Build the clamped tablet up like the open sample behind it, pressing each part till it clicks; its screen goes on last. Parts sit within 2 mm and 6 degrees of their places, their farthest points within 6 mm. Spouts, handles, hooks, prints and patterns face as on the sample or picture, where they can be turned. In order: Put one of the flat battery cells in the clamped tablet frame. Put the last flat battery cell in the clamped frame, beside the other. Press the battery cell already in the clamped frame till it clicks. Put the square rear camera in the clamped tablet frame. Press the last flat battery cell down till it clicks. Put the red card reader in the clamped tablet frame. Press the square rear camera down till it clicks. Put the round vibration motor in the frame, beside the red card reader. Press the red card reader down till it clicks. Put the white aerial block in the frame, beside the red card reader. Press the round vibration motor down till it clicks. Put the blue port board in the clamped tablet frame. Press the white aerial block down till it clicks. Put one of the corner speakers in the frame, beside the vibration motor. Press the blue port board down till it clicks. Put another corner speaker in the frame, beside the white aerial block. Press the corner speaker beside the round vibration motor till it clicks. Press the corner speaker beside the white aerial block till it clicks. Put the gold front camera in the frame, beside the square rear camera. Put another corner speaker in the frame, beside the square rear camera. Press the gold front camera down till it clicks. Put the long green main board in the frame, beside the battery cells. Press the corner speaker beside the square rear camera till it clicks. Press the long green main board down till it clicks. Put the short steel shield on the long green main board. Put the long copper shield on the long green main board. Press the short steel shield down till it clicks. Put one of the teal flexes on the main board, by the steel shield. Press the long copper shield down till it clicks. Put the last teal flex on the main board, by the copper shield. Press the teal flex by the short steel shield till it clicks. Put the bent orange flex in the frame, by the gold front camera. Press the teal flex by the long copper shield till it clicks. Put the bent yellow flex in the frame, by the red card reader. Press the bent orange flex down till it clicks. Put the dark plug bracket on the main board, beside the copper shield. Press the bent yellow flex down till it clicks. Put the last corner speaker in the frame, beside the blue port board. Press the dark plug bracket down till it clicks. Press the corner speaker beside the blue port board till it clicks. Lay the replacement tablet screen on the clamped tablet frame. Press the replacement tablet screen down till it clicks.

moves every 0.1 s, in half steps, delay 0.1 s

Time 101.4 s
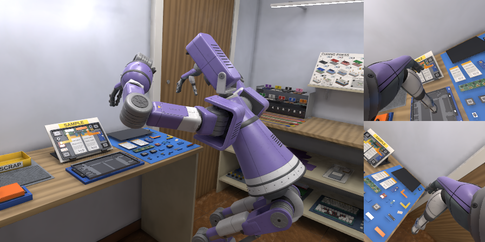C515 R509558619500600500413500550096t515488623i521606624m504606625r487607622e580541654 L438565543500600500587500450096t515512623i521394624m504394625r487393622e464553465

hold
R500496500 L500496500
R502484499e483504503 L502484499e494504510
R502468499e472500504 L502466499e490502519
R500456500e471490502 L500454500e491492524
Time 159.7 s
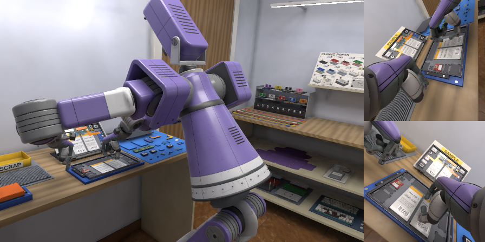C515 R430619517497600496416499554011t517528607i518565608m506544574r490540566e497577568 L396617487500600499505499400000t521456580i518452625m507457574r490460566e419547397

R588506569503484497500t500503499i500497499m500500499r500500499 L546502545
R587504567502486496500t501501500i500502500m500500501r500500501 L531502529
R587506567500486497500 L516502515
R588506569501484499500t500500501e625462552
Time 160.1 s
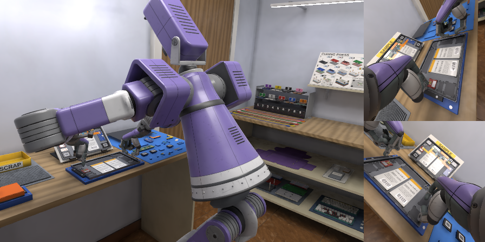C515 R449620531498600497410499544009t517529606i518563607m506543573r490540565e518575582 L406618497500600500506500400000t521456580i518452625m507457574r490460566e417554401

R590506567501484499500e629452543
R590504570501486499500e634446530
R588504569501486499500e638442516
R588504569501486499500e639436502
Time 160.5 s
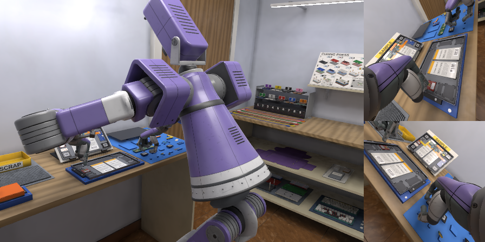C515 R465621544499600498407500535010t518529607i518565608m506543574r490540566e545566591 L406618498500600501506501400000t521456580i518452625m507457574r490460566e417554401

R583504565501486499500
R577506562501488499500
R562506549501490499500
R543502534501492499500
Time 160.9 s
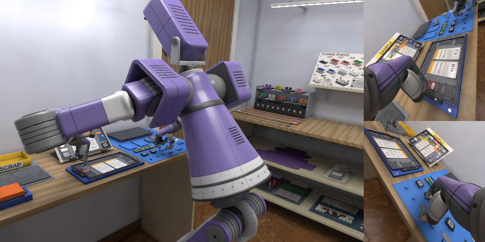C515 R484622559499600499403500525010t517529607i518565608m506543574r490540566e572554589 L406618498500600501506501400000t521456580i518452625m507457574r490460566e417554401

R522500518
hold
hold
hold
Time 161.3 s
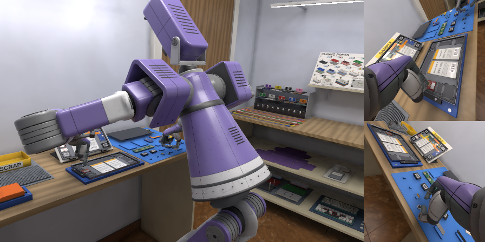C515 R490622564500600500402500521010t517529607i518565608m506543574r490540566e580549587 L406618497500600500506500400000t521456580i518452625m507457574r490460566e417554401

R500500500
R500502500
R500510500 L500506500
R500520500 L501514501
R500530500 L501520501
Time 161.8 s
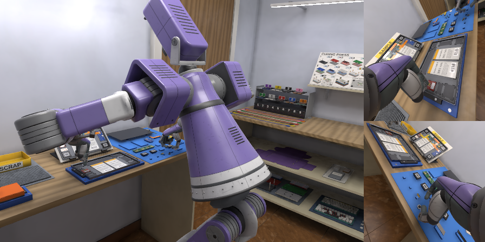C515 R490623563500600500402500521010t517529607i518565608m506543574r490540566e579549587 L406618498500600501506501400000t521456580i518452625m507457574r490460566e417554402

R500532500 L500520500
R500528500 L500518500
R500520500 L500512500500502500500
R501512499 L500508500
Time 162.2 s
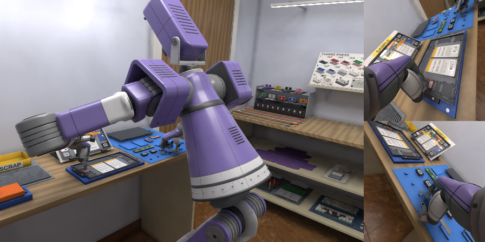C515 R490629564500600500402500521010t517529607i518565608m506543574r490540566e578552587 L407622498500600500506500400000t521456580i518452625m507457574r490460566e417556402

hold
L500500500
Rt500503500i500497500
Rt500505500i500495500
hold
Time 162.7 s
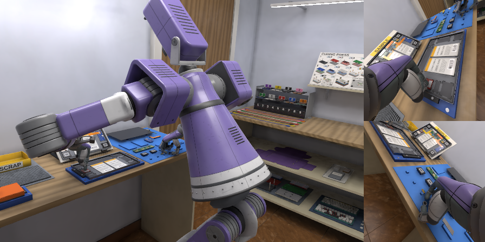C515 R490631563500600500402500521009t517530607i518564608m506543574r490540566e578553587 L406623498500600500505500400000t521456580i518452625m507457574r490460566e417557402

Ri501495500
Ri501495500
Rt500501500i501495500
Rt500502500i500495500
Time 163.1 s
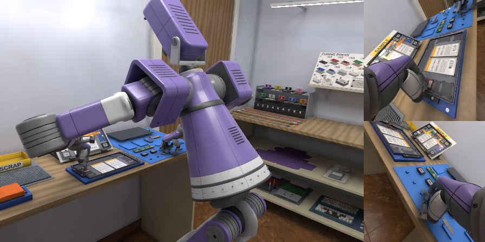C515 R490631563500600500402500521001t517534607i519558608m506543574r490540566e578553587 L406623498500600500505500400000t521456580i518452625m507457574r490460566e417557402

Rt500500499i500499499
Rt500502498i500498498m500500497r500500497
R501498501 L500504500
R499492501t501504498i501496498m500500497r500500497 L500510500
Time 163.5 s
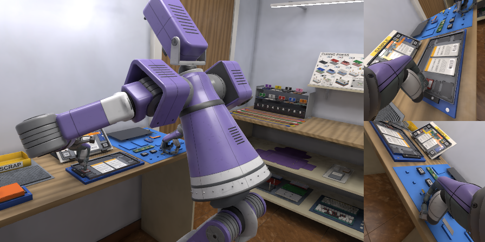C515 R490631563500600500402500521002t517534607i519557608m506543573r490540565e578553587 L406623498500600500505500400000t521456580i518452625m507457574r490460566e417557402

R499488501m500500497r500500497 L500514500
R500484500m500500497 L500518500i499499500
R500482500m500500497r500501497 L500522497497500500500
R499480499m500500497 L500526494i499496501
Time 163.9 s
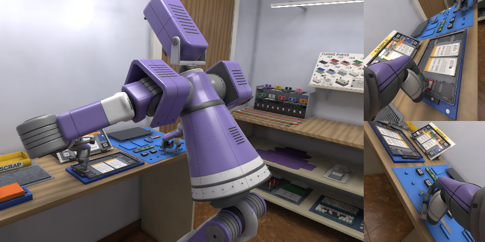C515 R490628564500600500402500521001t518534607i519557608m506544569r490540561e578552587 L406624498500600501505501400000t521456580i518455623m507457574r490460566e417558403

R497484500 L500526492i499495502
R497488500 L500528492i499494503
R497492500 Li498493503
hold
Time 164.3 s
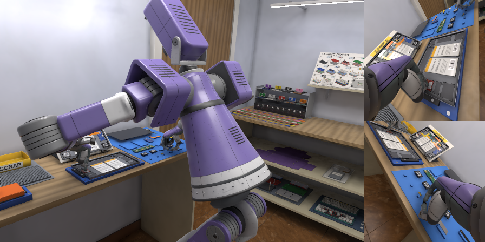C515 R490625563500600500402500521001t518534607i519557608m506544566r490541559e579550587 L406624499500600502505502400000t521456580i518458623m507457574r490460566e417558403

hold
Li498490503
Li498489504
Li498488504
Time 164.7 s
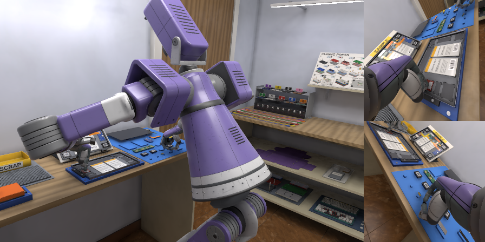C515 R490625564500600500402500521001t518534607i519557608m506544566r490541559e579550587 L406624499500600502505502400000t521456580i518458622m507457574r490460566e417558403

Li498488504
R496500501 Li497487504
hold
Li497487504
Li497486504
Li497485504
R489500494 L500514492i497485504
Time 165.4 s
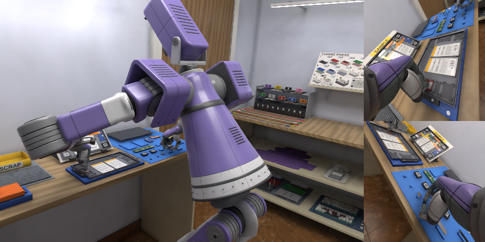C515 R490625564500600500402500521001t518534607i519557608m506544566r490541559e579550587 L406624499500600501505502400000t521456580i518456622m507457574r490460566e417558403

R475500484500504500500 L499486490i498488504
R455498471500508500500e442528519 L484464482i498492503
R437496460499512499500e411542523 L457450466i500500501
R421496447499514499500e383554522 L432456448i501506499
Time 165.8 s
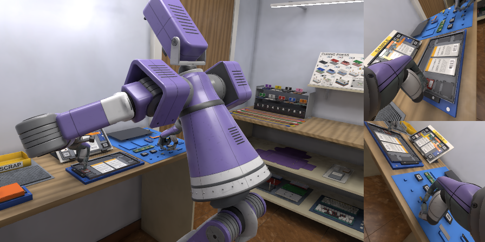C515 R485625561500600500403500524001t518534607i519557608m506544566r490541559e573554589 L405621497500600500505500400000t521456580i516445626m507457574r490460566e417556402

R411496440500514497500e368562511 L420476438i501506499
R407494438501514499500e358558498 L414486434i500503499
R406496437499516499500e356554484 L412490431i500503499
R406496437499516499500e361548471 L415490432
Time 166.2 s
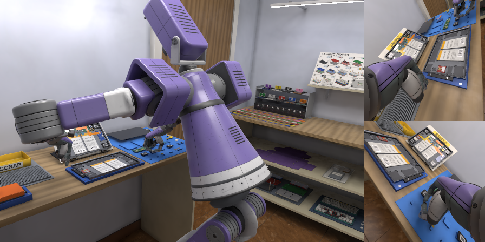C515 R468624549501600499406501534001t518534607i519557608m506544566r490541559e547565591 L390614485500600500505500400000t521456580i517450625m507457574r490460566e419546397

R404494435500516500500e366540459 L419490436i500498501
R404496435500516500500e371532449 L431492444i500498501
R404496435499516499500e379524440 L449496458
R407496438499516499500e390518434 L470498476
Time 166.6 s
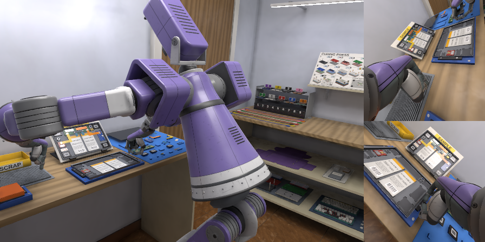C515 R448623536502600499410503545001t518534607i519557608m506544566r490541559e519573584 L373612472500600500505500400000t521456580i517452625m507457574r490460566e419544396

R406494437500516500500e396512426 L486498491
R406496437500516500500e404508420
R406494437500516500500e411500416
R407496435500516500500e417496410
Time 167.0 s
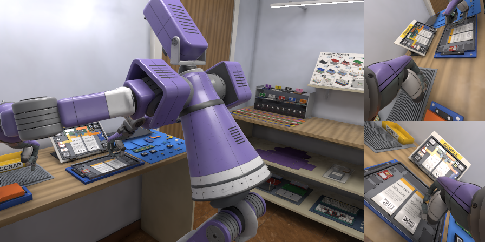C515 R429622523503600498416504555001t518534607i519557608m506544566r490541559e498576569 L369612469500600500505500400000t521456580i518452625m507457574r490460566e419544396

R407496438499516501500e426490408
R410500441499514501500e434486406
R418508447499512501500e446486409
R436518458500508500500e463490423
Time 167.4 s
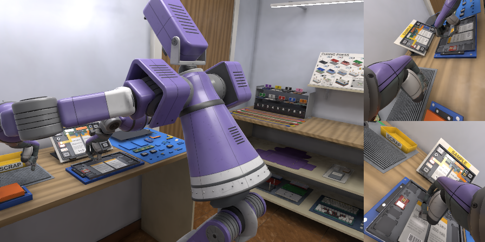C515 R410621510504600496423506564001t518534607i519557608m506544566r490541559e481574549 L369612469500600500505500400000t521456580i518452625m507457574r490460566e419544396

R458526474e479498446
R478524487e493502471
R493516498500500503500 L500500500
hold
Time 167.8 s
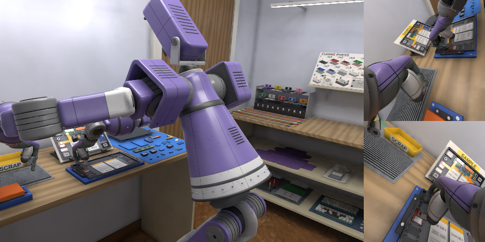C515 R401625504505600496426506567001t518534607i519557608m506544566r490541559e476573537 L369612469500600500505500400000t521456580i518452625m507457574r490460566e419544396

hold
hold
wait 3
R501502499
hold
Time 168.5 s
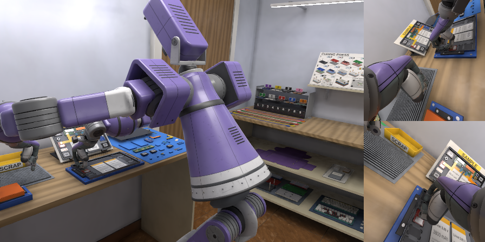C515 R400626504504600496426505567001t518534607i519557608m506544566r490541559e476573537 L369612469500600500505500400000t521456580i518452625m507457574r490460566e419544396

hold
Rt499503499
hold
R501500501
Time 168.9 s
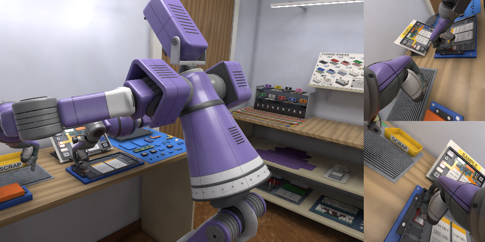C515 R400626504504600496426505567001t518534607i519557608m506544566r490541559e476574537 L369612469500600500505500400000t521456580i518452625m507457574r490460566e419544396

R501504501503500500500
R501506501
R500506500
R500504500t500502499i500498499
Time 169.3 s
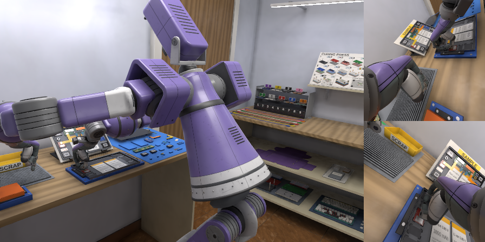C515 R401627504504600497426505567001t517533607i519557608m506544566r490541559e476574537 L369612469500600500505500400000t521456580i518452625m507457574r490460566e419544396

Rt501500500i500499500
Rt500499500i500501500
Rt500498500i500502500
Rt500497500i500503500
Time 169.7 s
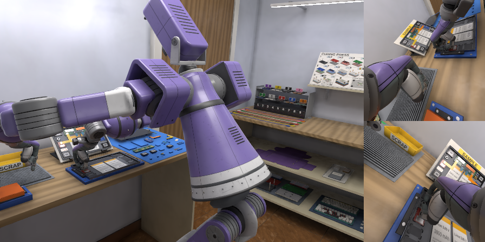C515 R401627504504600497426505567002t517533607i519556608m506544566r490541559e476574537 L369612469500600500505500400000t521456580i518452625m507457574r490460566e419544396

Ri499505500m500500503r500499503
Rt500499500m500500506r500499505
Ri499503500m500500506
Rm500500504r500500503
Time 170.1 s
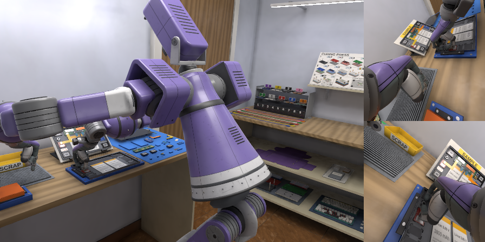C515 R401627504504600497426505567007t517531607i518561608m506543569r490540562e476574537 L369612469500600500505500400000t521456580i518452625m507457574r490460566e419544396

Rm500500502r500500502
Rm500500502
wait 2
R501480501 L513502515
R507462507501494499500t501498500i500503500 L531506534
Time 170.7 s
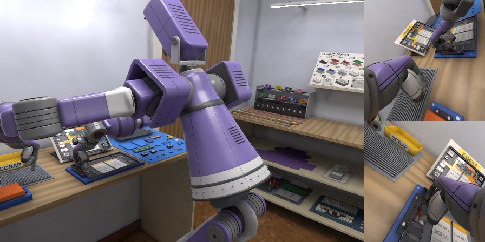C515 R401627504504600497426505567007t517531607i518563608m506543574r490540566e476574537 L369612469500600500505500400000t521456580i518452625m507457574r490460566e419544396

R524454530501482501500t500492501i499508500 L552510558
R544462555501468501500t500491500i499510500e536492600 L567512574
R560478573500462500500t499493500e556494619 L575514586
R565494579500460500500t499497499e570496617 L577514589
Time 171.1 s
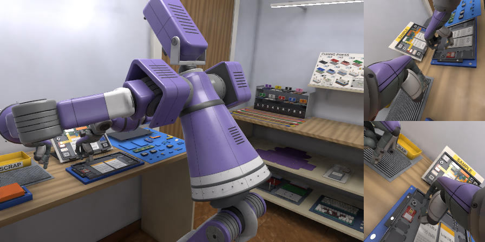C515 R405620509503600498419503558017t517524607i517570608m506543574r490540566e480572548 L379614479500600500505500400000t521456580i518452625m507457574r490460566e419546397

R567504577500460500500e580498608 L575514586501498499500
R567504577500460500500e587492600 L569512577
R568504582499460499500e594486593 L557510564
R566504580499460499500e599480583 L540508545e490522525
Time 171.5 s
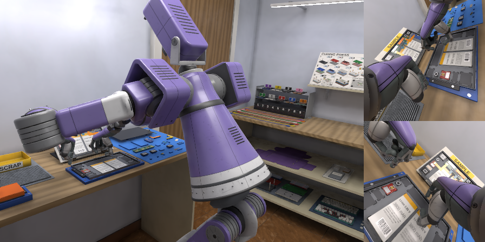C515 R417619523503600500407503536022t516521607i517573608m506543574r490540566e495571570 L392616495501600500505500400000t521456580i518452625m507457574r490460566e416555403

R565502579500460500500e599474572 L520504522
R567504577500460500500e603468564
R567504577500462500500
R565502579500460500500
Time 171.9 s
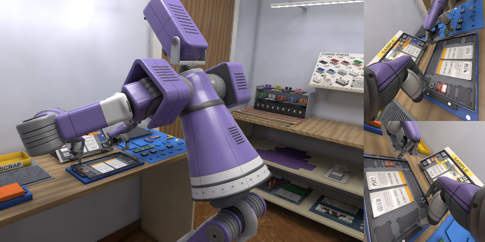C515 R432620541502600501400502504022t516521606i517573608m506543574r490540566e516566586 L399617503501600500506500400000t521456580i518452625m507457574r490460566e415558407

R565504579500460500500
R565504579499460499500 L500500500
R566504580500460500500
R565502579499460501500
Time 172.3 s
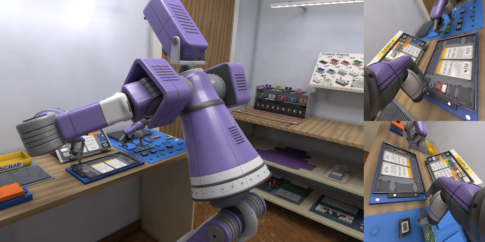C515 R446620558502600501403502476022t516521606i517573608m506543574r490540566e536559593 L399617503501600500506500400000t521456580i518452625m507457574r490460566e415558407

R566504580500460500500
R565504579500460500500
R567504577500458500500
R568504579499458499500
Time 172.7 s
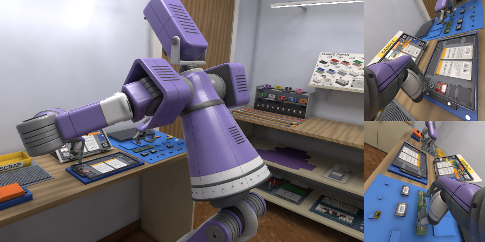C515 R459621574501600502413501451022t516521606i517573608m506543574r490540566e549553595 L399617503501600500506500400000t521456580i518452625m507457574r490460566e415558407

R567502577499458499500e526494499
R564502577499458501500e516494499
R564504577500460500500e507498499
R564504577500460500500e497500500
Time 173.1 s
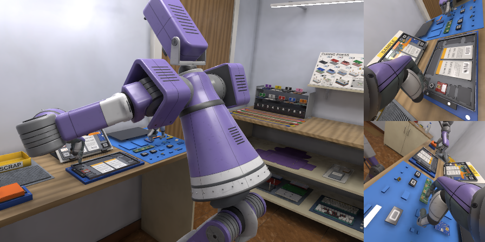C515 R473622590500600501431501428022t516521606i517573608m506543574r490540566e556553594 L399618503501600500506500400000t521456580i518452625m507457574r490460566e415558407

R567504577500460500500
R565504579500458500500
R562504576501460499500
R561504574500462497500
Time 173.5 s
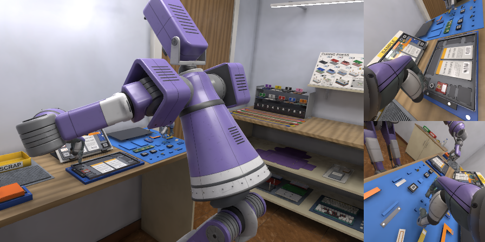C515 R485622604499600500450500413022t516521606i517573608m506543574r490540566e555553594 L399617503501600500506500400000t521456580i518452625m507457574r490460566e415558407

R551502559500468497500
R535502542501476499500
R517502522
R505502506501496499500
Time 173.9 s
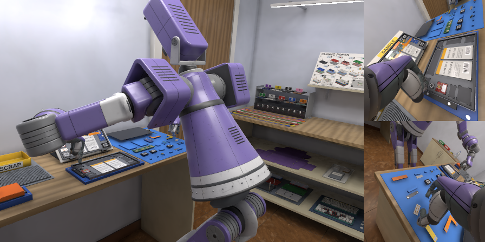C515 R497622618499600499475499403022t516521606i517573608m506543574r490540566e549554595 L399617503501600500506500400000t521456580i518452625m507457574r490460566e415558407

hold
hold
R499510501 L500506500
R499522501 L500514500
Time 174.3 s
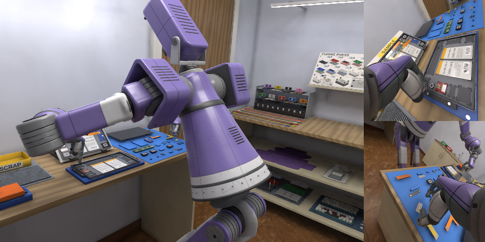C515 R498623619499600500477500403022t516521606i517573608m506543574r490540566e548554595 L399617503501600500506500400000t521456580i518452625m507457574r490460566e415558407

R499532501500500497500 L501522501
R499536501e480510499 L501522501
R497530500 L500518500499500501500
R499520501 L500514497
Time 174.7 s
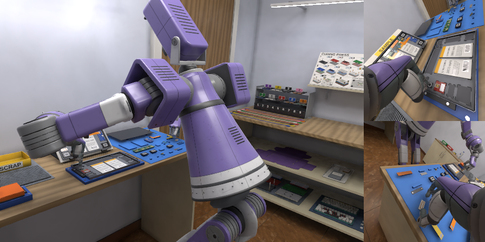C515 R498628619501600500477500403022t516521606i517573608m506543574r490540566e545557594 L399621503501600500506500400000t521456580i518452625m507457574r490460566e415560408

R500510500
R500504500
hold
Rt501505500i501495500
hold
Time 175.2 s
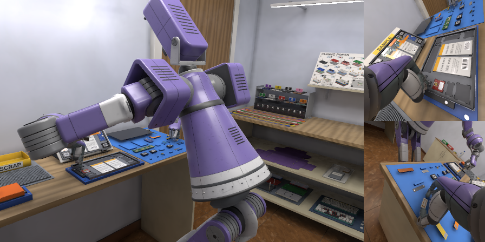C515 R497631620501600500477500403022t516521606i517573608m506543574r490540566e544558594 L400623502500600500506500400000t521456580i518452625m507457574r490460566e415560408

Ri500495500
Rt500502500i500495500
Ri500495500
Ri500498500
